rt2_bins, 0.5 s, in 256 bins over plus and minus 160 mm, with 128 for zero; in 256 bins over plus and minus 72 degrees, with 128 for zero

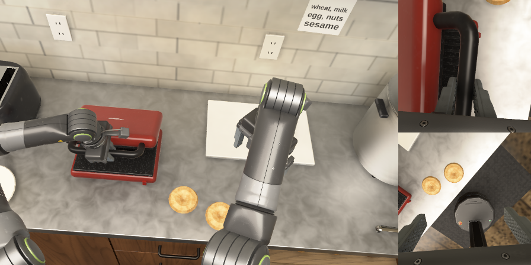R 607 74 467, 0 0 -100, 0 -100 0, 110. L 427 443 218, 27 3 -96, -69 -69 -21, 22. Camera 197 -105 1137, 43 39 -81, 74 -67 8

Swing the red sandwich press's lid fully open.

0 128 128 127 128 128 128 0 172 172 193 138 118 128 217
